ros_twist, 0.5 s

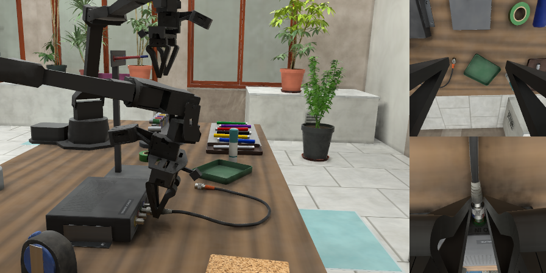R 426 -107 28, -25 -1 -97, 4 -100 0, 13. L 379 174 260, 0 2 -100, 1 100 2, 66. Camera 580 -753 313, -10 97 -22, 99 11 2

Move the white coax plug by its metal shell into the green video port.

right_twist: {linear: {x: -0.006, y: -0.001, z: 0.000}, angular: {x: 0.01, y: -0.01, z: 0.00}}
right_gripper: {position: 0.008}
left_twist: {linear: {x: 0.000, y: 0.000, z: 0.000}, angular: {x: 0.00, y: 0.00, z: 0.00}}
left_gripper: {position: 0.066}
